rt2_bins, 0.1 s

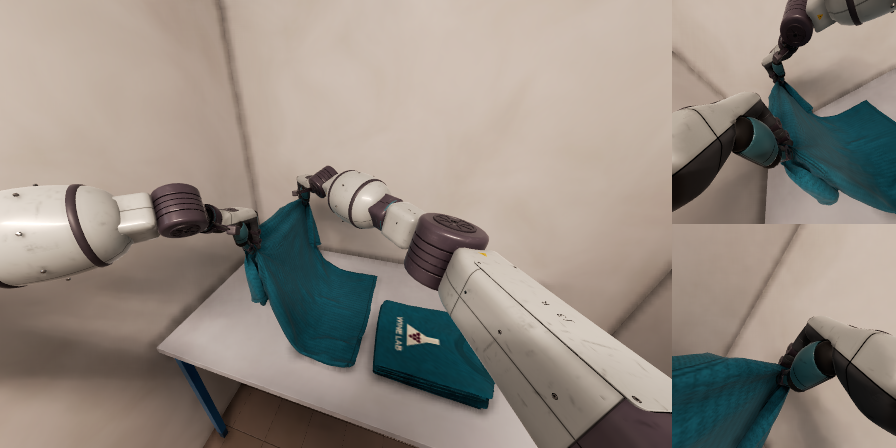R 1013 238 394, 42 24 -88, 77 42 48, 0, tips 21 48 154, 30 63 155, 4 59 153. L 656 309 393, 24 -1 -97, -97 10 -24, 0, tips 23 -48 154, 31 -67 156, 6 -61 153. Base. Head 6 29. Camera 136 9 763, 87 9 -48, 10 -99 0

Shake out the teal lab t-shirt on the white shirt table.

0 128 128 128 128 128 128 255 128 128 128 128 128 128 128 128 128 128 128 128 128 128 128 255 128 128 128 128 128 128 128 128 128 128 128 128 128 128
